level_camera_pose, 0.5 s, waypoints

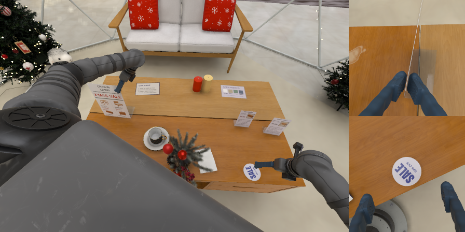R 460 712 172, 7 98 19, 94 0 -33, 110. L -341 635 619, -59 80 -11, 12 22 97, 3. Camera 1414, 0 83 56, 100 0 0
R615678293507598519594500467110 L415659405441580489512522597003

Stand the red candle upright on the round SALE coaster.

L430654408435576503539529587000
